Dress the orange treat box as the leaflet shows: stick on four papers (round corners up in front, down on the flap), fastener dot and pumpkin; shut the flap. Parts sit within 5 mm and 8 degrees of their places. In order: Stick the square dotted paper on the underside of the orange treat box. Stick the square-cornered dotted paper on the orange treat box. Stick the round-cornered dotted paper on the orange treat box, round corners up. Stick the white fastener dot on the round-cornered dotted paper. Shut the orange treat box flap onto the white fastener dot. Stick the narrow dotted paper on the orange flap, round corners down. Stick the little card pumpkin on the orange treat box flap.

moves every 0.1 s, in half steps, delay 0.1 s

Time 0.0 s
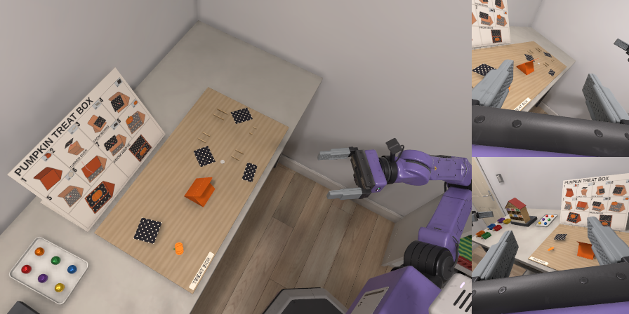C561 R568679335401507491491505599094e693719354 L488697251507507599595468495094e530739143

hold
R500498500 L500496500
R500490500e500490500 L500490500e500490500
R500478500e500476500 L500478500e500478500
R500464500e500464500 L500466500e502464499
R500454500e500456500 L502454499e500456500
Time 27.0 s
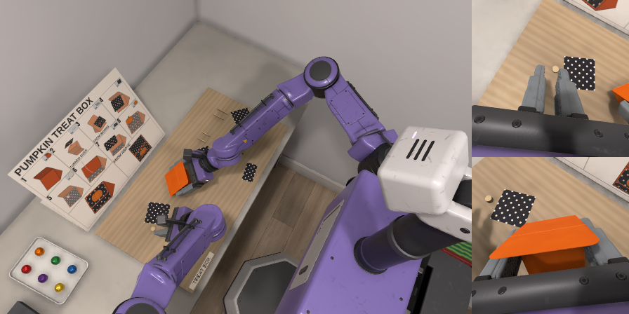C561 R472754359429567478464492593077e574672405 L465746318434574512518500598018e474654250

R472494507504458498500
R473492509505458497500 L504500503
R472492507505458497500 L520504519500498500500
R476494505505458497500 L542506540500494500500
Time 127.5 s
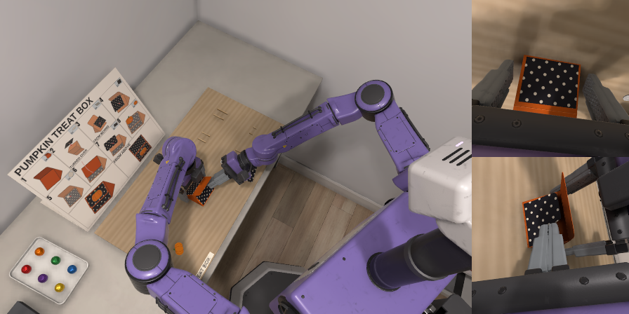C561 R500756359424557469435433536000e609675389 L487764359515598492548500588094e472688282

R492506506
hold
R498504501500502500500 L498500501
hold
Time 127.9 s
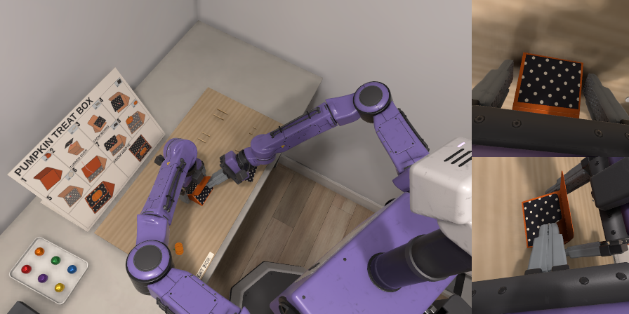C561 R499756359424557468435433537000e608676388 L488764358515599492548500588094e472689282

L498500501500500500476
hold
hold
hold
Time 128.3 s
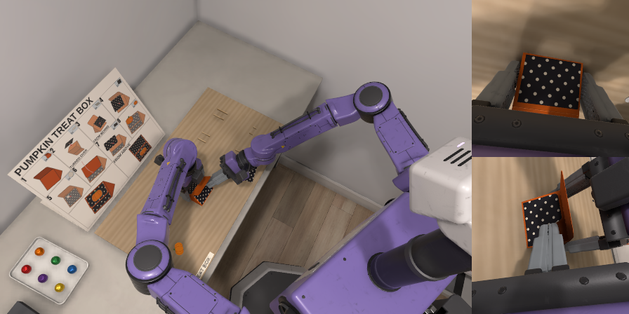C561 R499756359424556469436433537000e608676388 L488764359515599492548500588079e472689282

hold
hold
hold
hold
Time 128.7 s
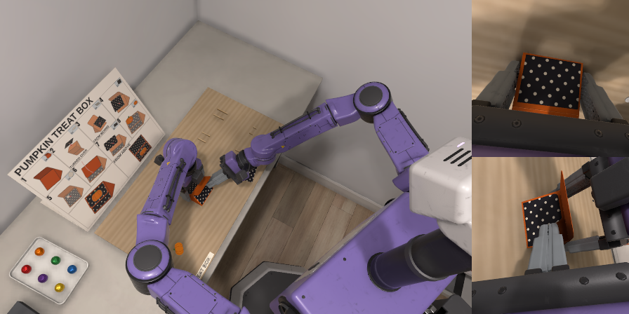C561 R499756359424556469435433537000e608676388 L488764359515599492548500588079e472689282

R497506504
R495508504
hold
hold
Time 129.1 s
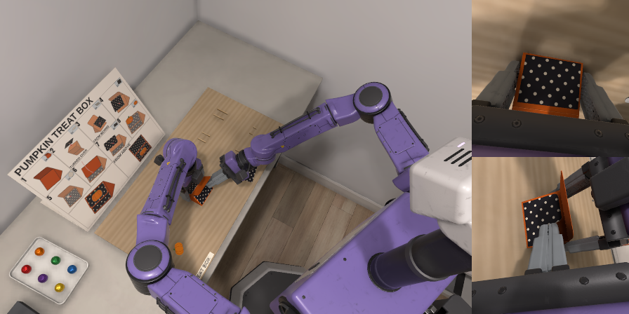C561 R499756359424556468436433537000e608677388 L488765359515599492548500588079e472689282

hold
hold
hold
R501504502501502497513
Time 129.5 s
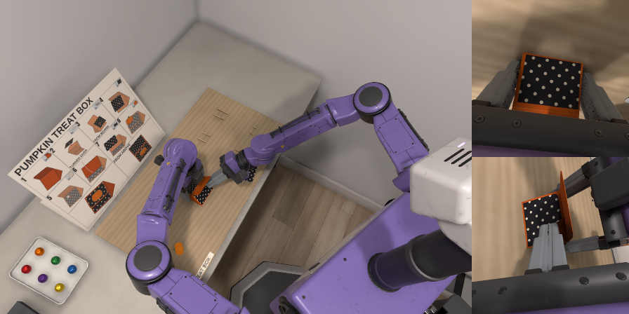C561 R499756359424556468436433537000e608677388 L488765359515599492548500588079e472689282

R503502501
R500494500
R504496500
R512494507
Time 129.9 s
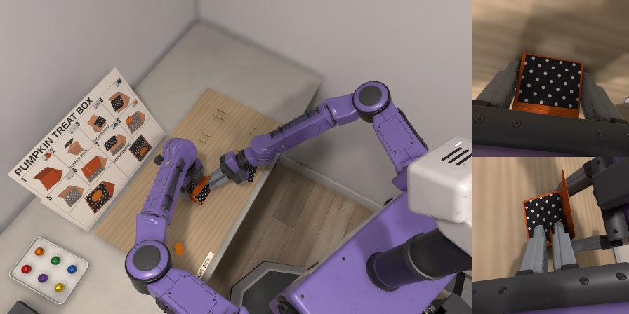C561 R499757359424557469435434537013e608676388 L487765359515599492548500588079e472689282

R521494516
R534490528
R545484534
R562472527
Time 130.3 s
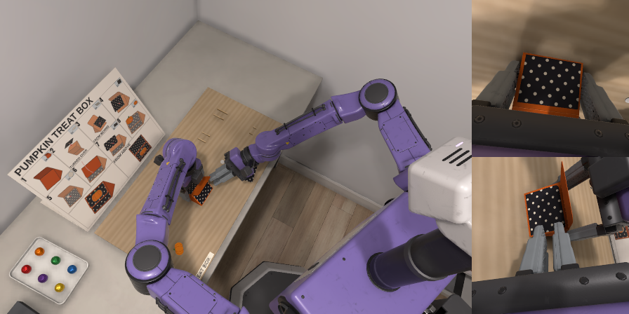C561 R504755363424557469435434537013e611674389 L487765359515599492548500588079e472689282

R568462520
R551472509
hold
R504498498
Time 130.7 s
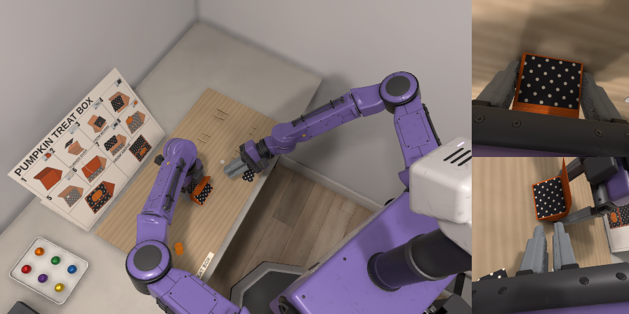C561 R515750366424557469435433537013e623668391 L488764359515599492548500588079e472689282

hold
hold
hold
R498500505500510500511
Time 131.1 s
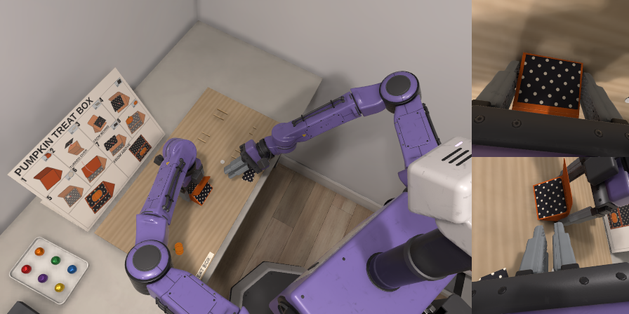C561 R514750366424557469435434537013e623668391 L487765359515599492548500588079e472689282

R495500512499520498500
R493500517499532498500
R492498520499538498500
R494498521498542496500
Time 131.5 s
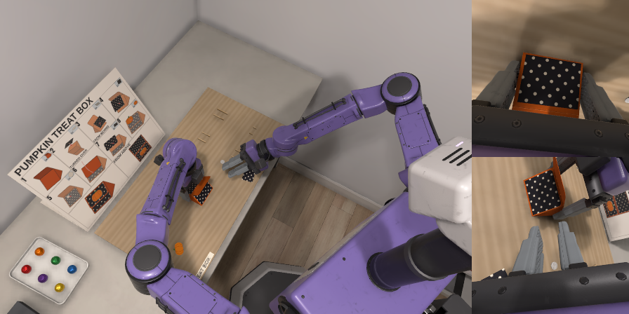C561 R513750369421558480440434546024e624669391 L487765359515599492548500588079e472689282

R494498521498544496500
R493498521498544496500
R493498521496544497500
R493498521496542497500
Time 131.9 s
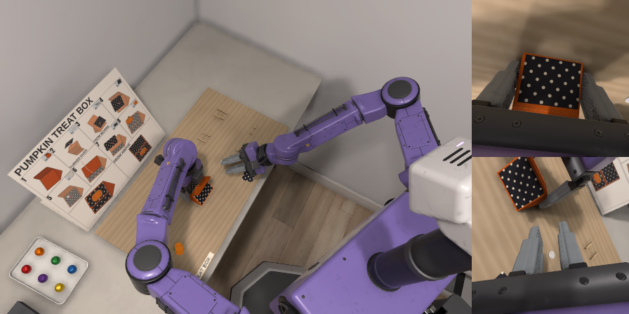C561 R512749373420560502454437562024e626674391 L488764359515599492548500588079e472689282

R494500521497540495500
R495500518492538488500
R497502517488534484500
R498502514483532479500
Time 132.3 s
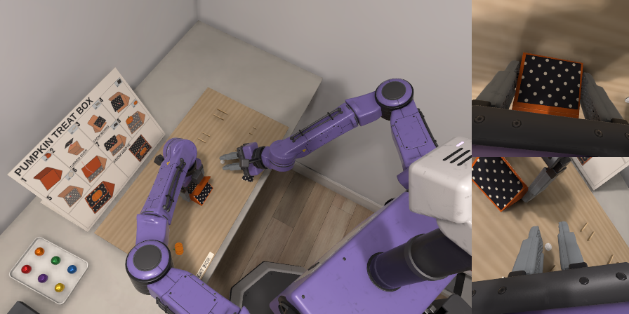C561 R511749376426564519469442575024e623675391 L488764359515599492548500588079e472689282

R500504513481528476500
R500504513481528474500
R500502513478528473500
R500502513478528473500
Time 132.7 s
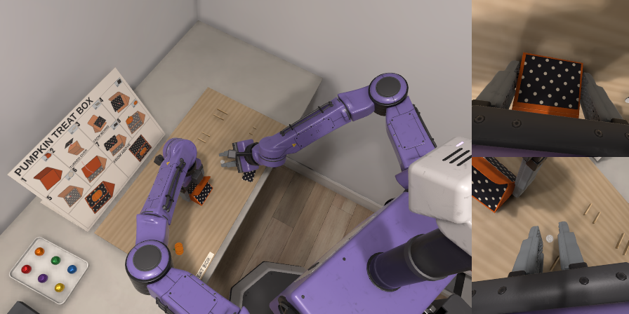C561 R511750379441577524476456586024e615669390 L488765359515599492548500588079e472689282

R499502512479528475500 L500500500
R499502512481528474500
R501502511479528475500
R501502511479526475500
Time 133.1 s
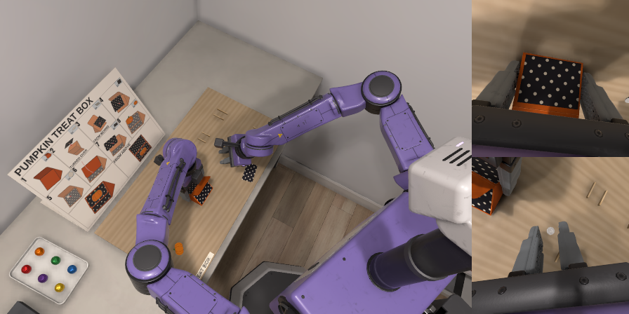C561 R511751382460589521487471595024e607665388 L488765359515599492548500588079e472689282

R501502511479528475500
R500500509479528475500
R500500509479528475500
R499500507479526475500
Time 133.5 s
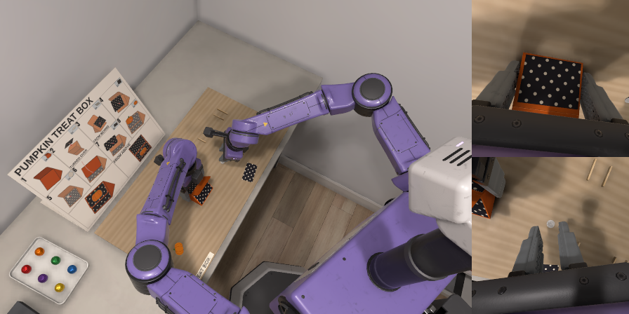C561 R511751384478597514502486599024e600665385 L488765359515599492548500588079e472689282

R499500507479526475500
R499508507481524476500
R501520506484522481500
R500536504489514487500
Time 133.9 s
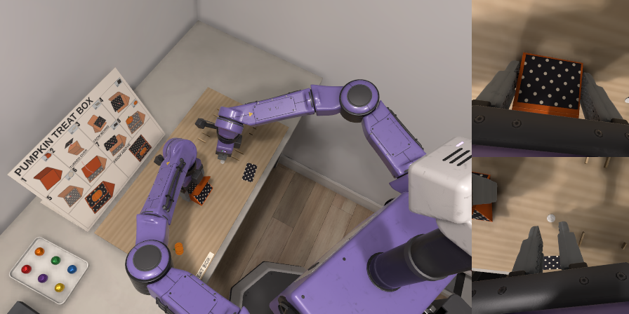C561 R510752385496600503517498599024e593667382 L488765359515599492548500588079e472689282

R502542504
R501532502499502498500
hold
hold
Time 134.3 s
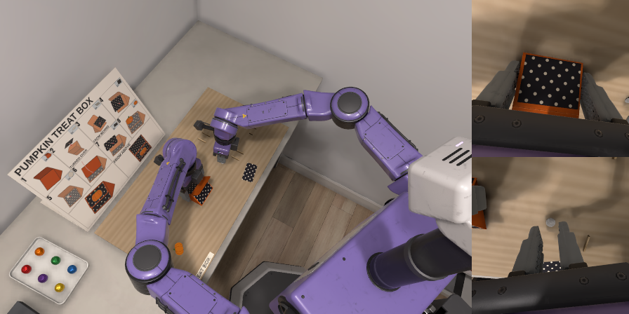C561 R511758386500600499521501598024e589672380 L487765359515599492548500588079e472689282

hold
R500510500
R500522500
R502530499502500499500
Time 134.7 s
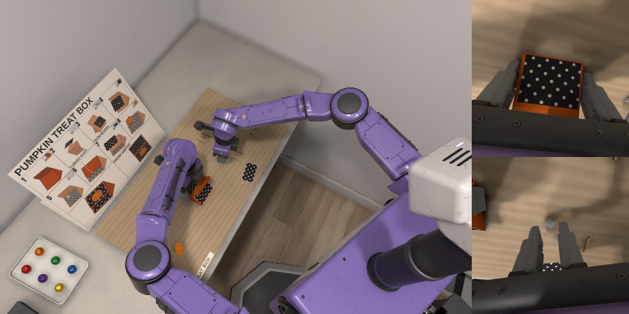C561 R511759386500600500522500598024e589673380 L488765359515599492548500588079e472689282

R502530499
R500528500
R501526502
R500522500
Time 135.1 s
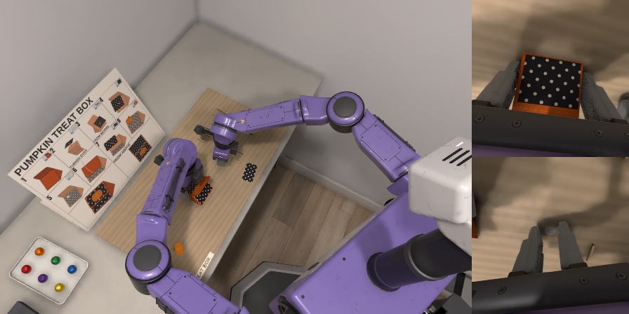C561 R511765385500600500522500598024e587676379 L487765359515599492548500588079e472689282

R500516500
hold
hold
hold
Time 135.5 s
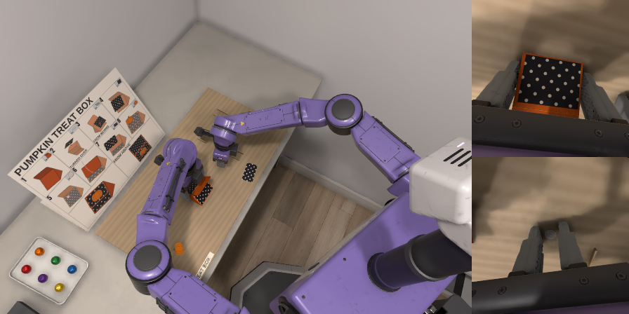C561 R511767385500600500522500598024e587678378 L488764358515599492548500588079e472689282

R500502500500500500497
R500500500
hold
hold
hold
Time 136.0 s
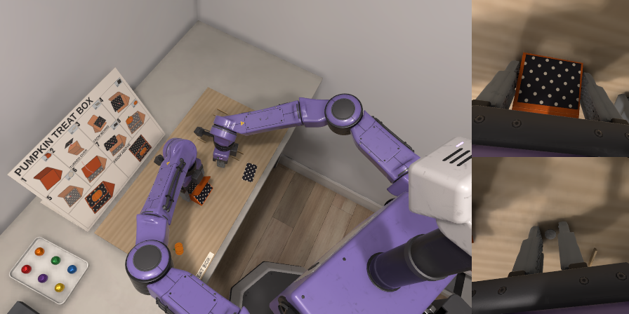C561 R511767385500600500522500598024e587678378 L488765359515599492548500588079e472689282

hold
R500500500500500500497
hold
R500500500500500500497
